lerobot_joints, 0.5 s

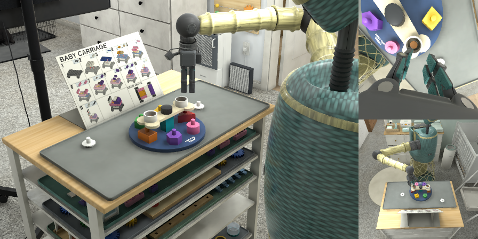R joints 120 75 67 117 100 91 18, 614 -403 165, 1 0 -100, 38 -93 0, 36. Torso joints 542. Base. Camera -18 1059 871, 37 -80 -47, -91 -41 -2
{"j1.pos": 120.1, "j2.pos": 74.9, "j3.pos": 66.8, "j4.pos": 116.6, "j5.pos": 100.2, "j6.pos": 90.6, "j7.pos": 18.2, "grip.pos": 32, "t1.pos": 542.0, "forward.pos": 0.0, "left.pos": 0.0, "turn_left.pos": 0.0}

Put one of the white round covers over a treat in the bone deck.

{"j1.pos": 121.6, "j2.pos": 81.8, "j3.pos": 64.7, "j4.pos": 110.8, "j5.pos": 97.1, "j6.pos": 93.0, "j7.pos": 6.5, "grip.pos": 32, "t1.pos": 541.9, "forward.pos": 0.0, "left.pos": 0.0, "turn_left.pos": 0.0}
